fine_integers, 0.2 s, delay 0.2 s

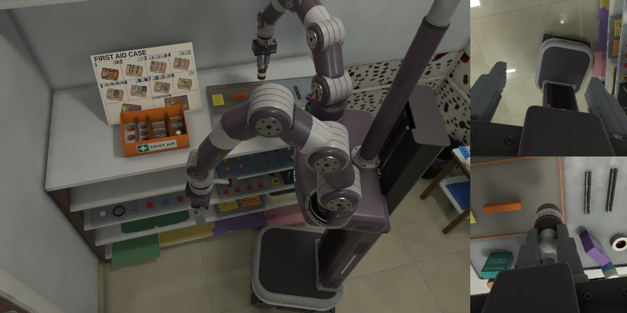R 288 -568 184, -1 1 -100, -94 -35 0, 21. L 419 179 212, 0 0 -100, 0 -100 0, 94. Base. Camera 283 696 1168, 5 -60 -80, -99 -12 2
28764,-56752,18443,-25738,17961,141,2056,41908,17857,21249,-31388,0,26,9400,0,0,0

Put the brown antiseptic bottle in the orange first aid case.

39397,-50517,17808,-25659,18017,134,973,41909,17861,21244,-31403,1,32,9400,7,5,1
